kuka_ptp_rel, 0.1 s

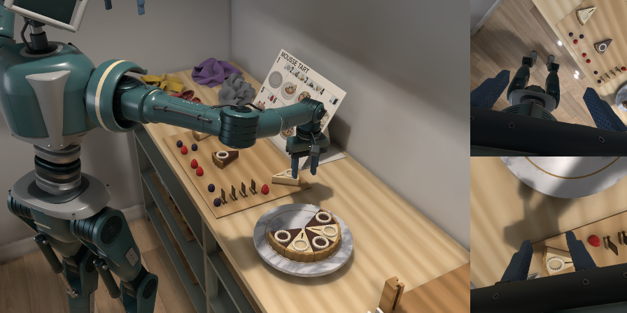R joints 87 94 -101 81 -88 76 -57, 323 -627 116, -1 0 -100, -69 73 1, 50. L joints 150 6 -109 75 -30 98 -117, 352 -18 520, 0 0 -100, 0 -100 0, 110. Torso joints 488. Base. Camera -751 -914 928, 74 36 -57, 43 -90 0

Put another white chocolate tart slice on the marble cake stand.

R: PTP_REL {A1 -0.51, A2 -2.61, A3 0.21, A4 0.07, A5 -0.21, A6 -0.31, A7 4.64}
